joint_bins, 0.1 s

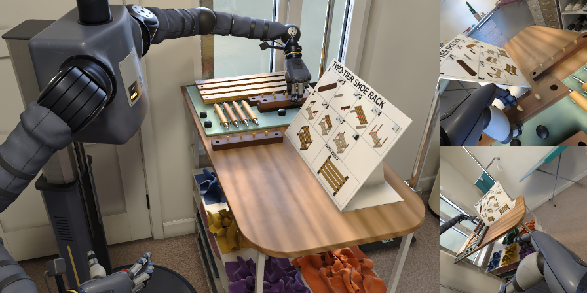R joints -46 21 51 106 119 -99 -9, 165 -347 105, -20 95 -24, 98 17 -14, 96, tips 15 -12 123, 21 106 124, 4 106 125, -13 107 122, -28 104 102. L joints 62 65 -69 60 119 -74 -84, 536 466 91, -1 0 -100, -35 94 1, 30, tips 15 -25 124, 23 -69 126, 6 -69 125, -10 -42 56, -22 -42 51. Torso joints 767. Base. Camera 457 -968 806, -10 83 -55, 99 12 -1

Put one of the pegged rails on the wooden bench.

128 128 128 128 128 128 128 255 128 128 128 128 128 128 128 128 128 128 128 128 128 128 128 120 144 130 153 132 136 134 39 128 128 128 128 128 128 128 128 128 128 128 128 128 128 128 128 128 128 128
